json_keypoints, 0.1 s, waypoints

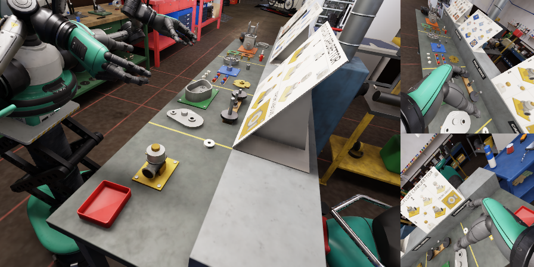R 510 -101 341, 60 71 -38, 67 -70 -25, 96, tips 15 -12 123, 24 105 125, 6 106 125, -10 40 69, -21 39 60. L 522 277 307, 82 -34 -46, -32 -94 13, 96, tips 15 12 123, 21 -106 124, 4 -106 125, -13 -107 122, -28 -104 102. Camera 762 -558 537, -13 77 -62, 97 24 9
{"right": {"points": [438.8, -185.6, 387.0, 471.7, -60.2, 356.1, 549.3, -141.4, 326.9], "thumb": [15.1, -12.2, 123.0], "index": [23.6, 104.5, 124.7], "middle": [6.0, 106.2, 125.3], "ring": [-10.3, 39.9, 68.6], "little": [-21.2, 39.0, 60.3]}, "left": {"points": [423.3, 318.1, 362.0, 503.3, 222.9, 314.0, 540.1, 331.9, 299.3], "thumb": [15.0, 12.0, 123.1], "index": [21.1, -105.7, 124.2], "middle": [4.0, -106.2, 125.3], "ring": [-12.6, -106.9, 121.6], "little": [-28.2, -104.4, 102.2]}}

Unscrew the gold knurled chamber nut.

{"right": {"points": [446.5, -185.5, 383.3, 482.8, -68.0, 341.5, 548.3, -139.3, 317.2], "thumb": [15.1, -0.2, 124.2], "index": [23.6, 90.8, 125.4], "middle": [6.0, 93.8, 125.3], "ring": [-10.2, 40.5, 66.4], "little": [-20.8, 38.8, 59.5]}, "left": {"points": [423.4, 318.2, 362.0, 503.3, 223.0, 313.9, 540.1, 332.0, 299.2]}}
